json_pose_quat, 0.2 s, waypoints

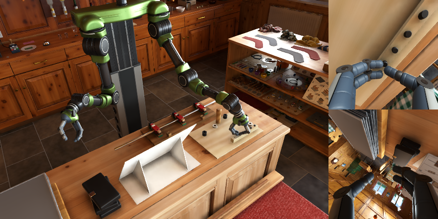R 434 -556 1146, 77 -32 -55, -9 80 -60, 41, tips 0 -30 145, 12 29 147, -12 29 147. L 744 322 913, 0 0 -100, 86 50 0, 1, tips 0 10 129, 12 -9 131, -12 -7 130. Base. Camera 1503 -664 1967, -69 43 -58, 56 83 -6
{"right": {"position": [0.434, -0.556, 1.146], "rotation": [0.393, -0.174, 0.863, -0.267], "gripper": 0.041, "thumb": [0.000, -0.030, 0.145], "index": [0.012, 0.029, 0.147], "middle": [-0.012, 0.029, 0.147]}, "left": {"position": [0.744, 0.322, 0.913], "rotation": [0.000, -0.498, -0.867, 0.000], "gripper": 0.001, "thumb": [0.000, 0.010, 0.129], "index": [0.012, -0.009, 0.131], "middle": [-0.012, -0.007, 0.130]}, "base": [0.000, 0.000, 0.000]}

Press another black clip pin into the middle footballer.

{"right": {"thumb": [0.000, -0.030, 0.146], "index": [0.012, 0.028, 0.147], "middle": [-0.012, 0.028, 0.147]}, "left": {"position": [0.745, 0.323, 0.918], "gripper": 0.000, "thumb": [0.000, 0.009, 0.128], "index": [0.012, -0.007, 0.130], "middle": [-0.012, -0.007, 0.129]}}
